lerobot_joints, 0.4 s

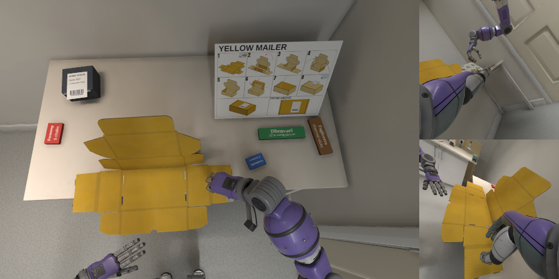R joints 56 58 -17 116 84 -80 -21, 449 -226 918, -4 2 -100, 53 85 -1, 35, tips 15 22 124, 21 71 126, 4 73 125, -12 74 122. L joints -10 27 2 118 100 -50 -93, 266 112 727, 26 -51 -82, -37 73 -58, 30, tips 55 -104 74, 27 -144 96, 4 -153 102, -18 -145 98. Torso joints 389. Base. Camera 362 -173 1721, 32 -4 -95, -8 -100 1
{"right_j1.pos": 56.0, "right_j2.pos": 57.6, "right_j3.pos": -16.7, "right_j4.pos": 116.1, "right_j5.pos": 84.5, "right_j6.pos": -80.4, "right_j7.pos": -21.1, "right_grip.pos": 36, "right_thumb_x.pos": 15.2, "right_thumb_y.pos": 22.1, "right_thumb_z.pos": 124.5, "right_index_x.pos": 20.9, "right_index_y.pos": 71.3, "right_index_z.pos": 125.6, "right_middle_x.pos": 3.9, "right_middle_y.pos": 72.7, "right_middle_z.pos": 125.4, "right_ring_x.pos": -12.4, "right_ring_y.pos": 74.0, "right_ring_z.pos": 121.9, "left_j1.pos": -10.1, "left_j2.pos": 27.1, "left_j3.pos": 2.1, "left_j4.pos": 117.9, "left_j5.pos": 100.4, "left_j6.pos": -50.4, "left_j7.pos": -93.0, "left_grip.pos": 31, "left_thumb_x.pos": 55.4, "left_thumb_y.pos": -103.8, "left_thumb_z.pos": 74.4, "left_index_x.pos": 26.6, "left_index_y.pos": -143.8, "left_index_z.pos": 96.4, "left_middle_x.pos": 4.2, "left_middle_y.pos": -153.2, "left_middle_z.pos": 102.4, "left_ring_x.pos": -17.6, "left_ring_y.pos": -144.6, "left_ring_z.pos": 97.6, "t1.pos": 389.2, "forward.pos": 0.0, "left.pos": 0.0, "turn_left.pos": 0.0}

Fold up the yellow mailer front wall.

{"right_j1.pos": 66.7, "right_j2.pos": 50.0, "right_j3.pos": -23.5, "right_j4.pos": 106.6, "right_j5.pos": 86.1, "right_j6.pos": -86.6, "right_j7.pos": -38.2, "right_grip.pos": 21, "right_thumb_x.pos": 15.2, "right_thumb_y.pos": 31.3, "right_thumb_z.pos": 123.5, "right_index_x.pos": 20.9, "right_index_y.pos": 63.4, "right_index_z.pos": 124.6, "right_middle_x.pos": 3.9, "right_middle_y.pos": 65.1, "right_middle_z.pos": 124.4, "right_ring_x.pos": -12.4, "right_ring_y.pos": 66.4, "right_ring_z.pos": 121.9, "left_j1.pos": -6.6, "left_j2.pos": 22.5, "left_j3.pos": 0.9, "left_j4.pos": 107.4, "left_j5.pos": 107.3, "left_j6.pos": -54.9, "left_j7.pos": -105.0, "left_grip.pos": 31, "left_thumb_x.pos": 55.4, "left_thumb_y.pos": -103.7, "left_thumb_z.pos": 74.4, "left_index_x.pos": 26.2, "left_index_y.pos": -143.3, "left_index_z.pos": 97.0, "left_middle_x.pos": 4.1, "left_middle_y.pos": -153.2, "left_middle_z.pos": 102.4, "left_ring_x.pos": -18.0, "left_ring_y.pos": -143.8, "left_ring_z.pos": 98.4, "t1.pos": 389.2, "forward.pos": 0.1, "left.pos": 0.0, "turn_left.pos": 0.0}
